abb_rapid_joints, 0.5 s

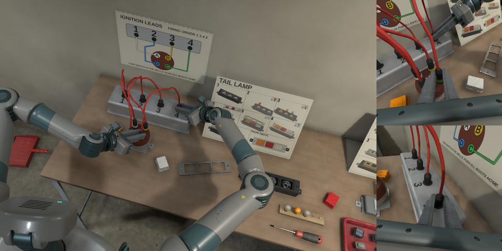R joints 88 41 -95 77 -55 35 -44, 817 -141 105, 42 72 -56, 86 -50 0, 21. L joints 92 29 -98 131 -149 72 86, 609 -24 129, 71 -42 -57, -50 -86 1, 17. Torso joints 615. Base. Camera -49 -296 1221, 57 7 -82, 25 -96 9
T_ROB_R: MoveAbsJ [87.6,41.0,-94.8,77.1,-55.0,34.7,-44.2], vmax, fine, tool0;
T_ROB_R: g_MoveTo 21.0;
T_ROB_L: MoveAbsJ [92.1,28.8,-98.2,131.2,-149.1,71.6,85.6], vmax, fine, tool0;
T_ROB_L: g_MoveTo 17.1;
Set_torso [614.6];
Set_base [0.0,0.0,0.0];

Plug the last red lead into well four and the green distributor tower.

T_ROB_R: MoveAbsJ [87.8,41.1,-94.9,77.3,-54.9,34.8,-44.1], vmax, fine, tool0;
T_ROB_R: g_MoveTo 31.0;
T_ROB_L: MoveAbsJ [92.4,28.6,-98.2,131.5,-149.3,72.3,85.6], vmax, fine, tool0;
T_ROB_L: g_MoveTo 32.0;
Set_torso [615.6];
Set_base [-0.1,-0.1,0.0];
